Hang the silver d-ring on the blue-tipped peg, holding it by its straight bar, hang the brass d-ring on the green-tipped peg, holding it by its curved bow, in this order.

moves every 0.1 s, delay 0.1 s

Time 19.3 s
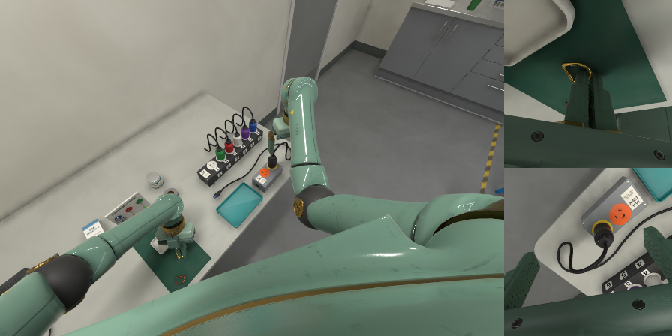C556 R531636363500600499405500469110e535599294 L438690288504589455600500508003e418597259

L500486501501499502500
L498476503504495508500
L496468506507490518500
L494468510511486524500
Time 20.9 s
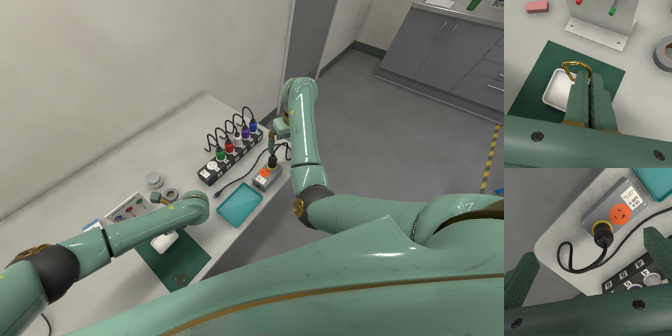C556 R531636363500600499405500469110e535599294 L422665311429570511537523590002e414593262

L479500522518496507500
L485501515510499504500
L493501506504500501500
hold
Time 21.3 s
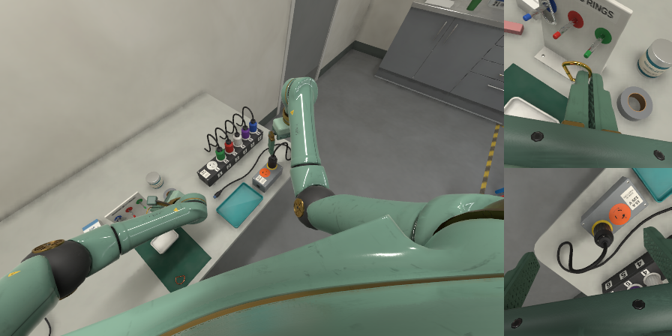C556 R531636363500600499405500469110e535599294 L413665321420556523528501596002e418593264

hold
hold
hold
L496504502500504500500
L492508505500507500500
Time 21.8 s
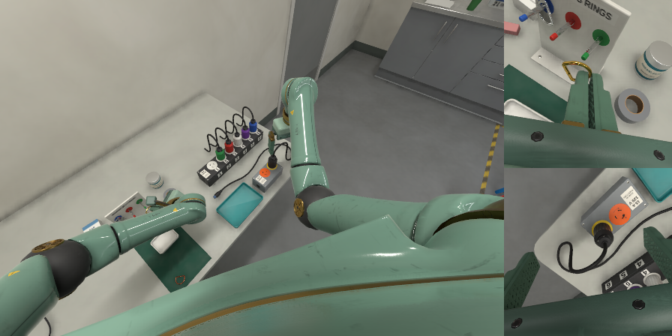C556 R531636363500600499405500469110e535599294 L413665321421556524529500596002e418593264

L492507505500505500500
L493503505
L493501506
L492500507
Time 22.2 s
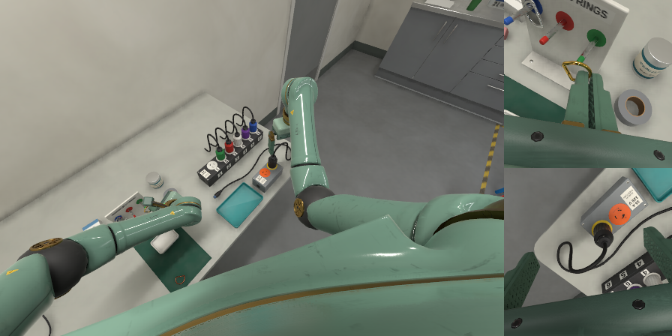C556 R531636363500600499405500469110e535599294 L410668324422556529535500594002e417592265

L491501507
L490501508
L492502507
L495503505
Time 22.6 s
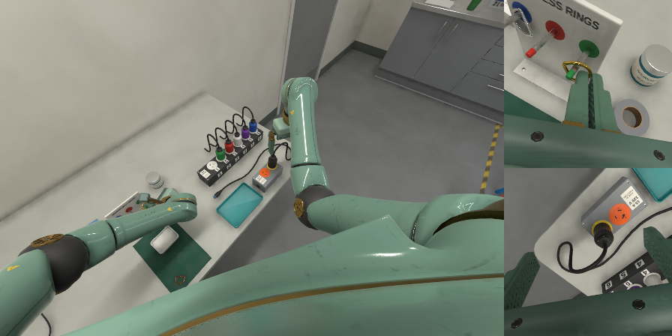C556 R531636363500600499405500469110e535599294 L406668327422556529535500594002e417591266

L497501502
hold
L500500500
hold
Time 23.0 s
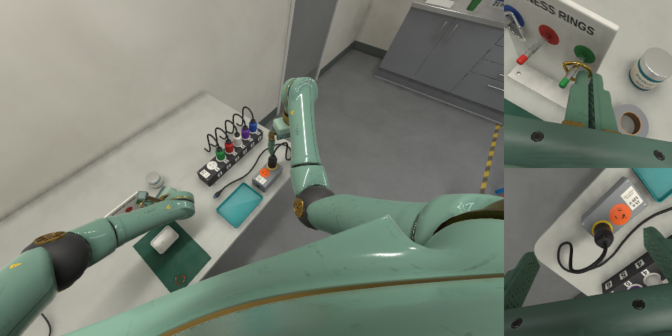C556 R531636363500600499405500469110e535599294 L404669328422556529535500594002e418590267

L500500500500500500510
L500500500500500500507
hold
hold
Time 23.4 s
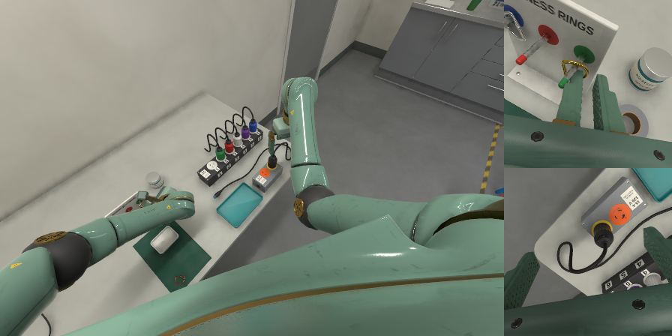C556 R531636363500600499405500469110e535599294 L404669328422556529535500594009e418591267

L501500499
L505499496e499498501
L509499493
L515499489
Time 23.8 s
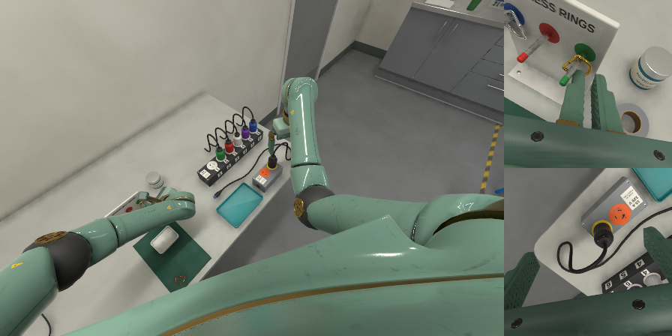C556 R531636363500600499405500469110e535599294 L405669328422556529535500594009e418590267

L521498484
L525490481
L527482481500500500536
L525477484
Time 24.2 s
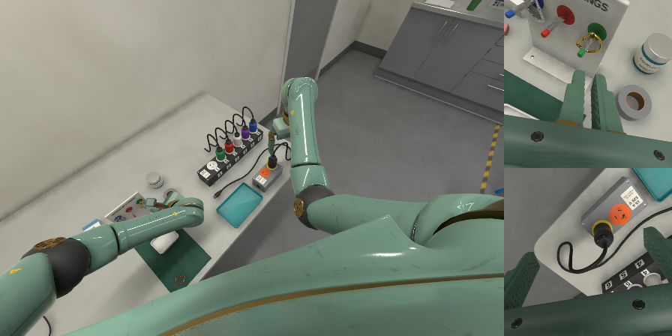C556 R531636363500600499405500469110e535599294 L414667321422556529535500594009e417592264

L520477487
L511484493
hold
hold
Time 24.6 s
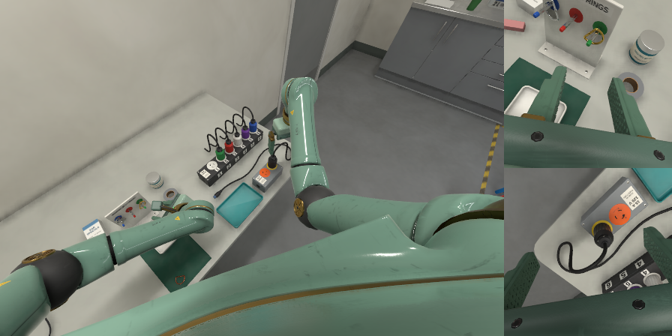C556 R531636363500600499405500469110e535599294 L422659316423556530535500593045e415594260

L500500499
hold
hold
hold
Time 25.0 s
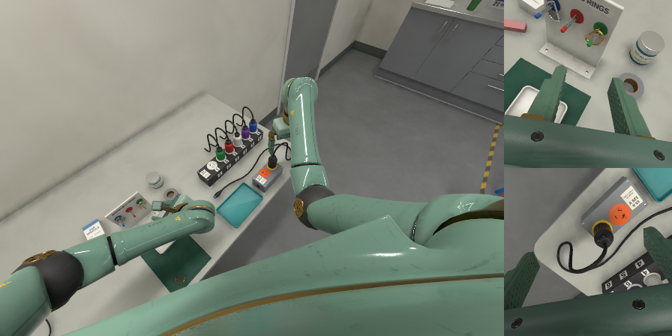C556 R531636363500600499405500469110e535599294 L422658316422556529535500594045e415595260

hold
hold
hold
hold
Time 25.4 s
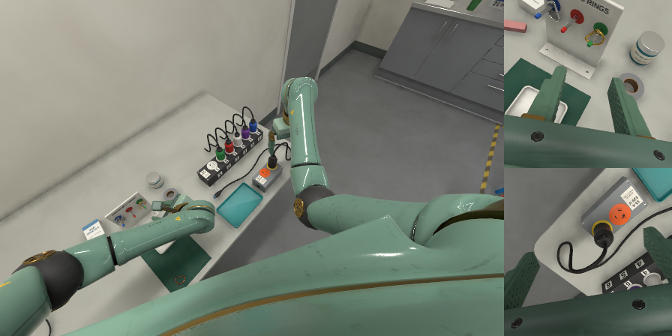C556 R531636363500600499405500469110e535599294 L422658316422556529535500594045e415595260

hold
hold
hold
hold
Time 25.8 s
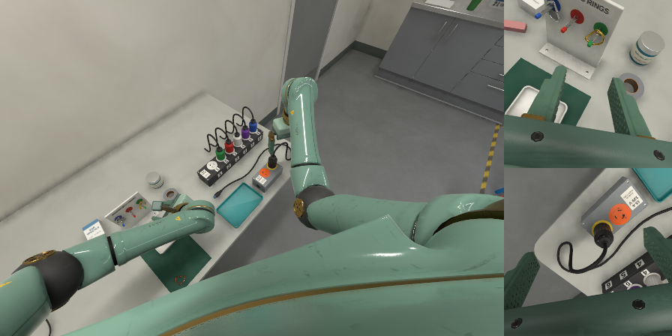C556 R531636363500600499405500469110e535599294 L422658316422556529535500594045e415595260

done
